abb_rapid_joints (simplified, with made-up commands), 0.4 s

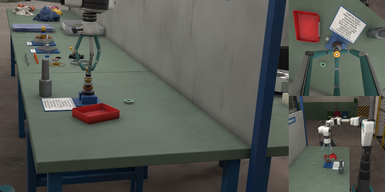R joints 88 28 -95 99 -94 85 166, 459 -8 158, 0 0 -100, 7 100 0, 26, tips 0 -19 200, 17 10 200, -16 10 200. Torso joints 418. Base. Camera -57 -1966 610, 36 89 -27, 93 -36 5
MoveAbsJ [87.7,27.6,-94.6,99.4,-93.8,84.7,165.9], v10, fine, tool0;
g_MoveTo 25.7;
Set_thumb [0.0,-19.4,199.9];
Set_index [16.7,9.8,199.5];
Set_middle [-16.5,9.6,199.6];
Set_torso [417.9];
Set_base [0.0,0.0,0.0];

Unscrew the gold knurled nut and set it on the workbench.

MoveAbsJ [87.7,27.6,-94.6,99.5,-93.8,84.7,165.1], v10, fine, tool0;
g_MoveTo 3.3;
Set_thumb [0.0,3.4,192.5];
Set_index [-9.7,-6.0,189.2];
Set_middle [9.9,-6.2,189.3];
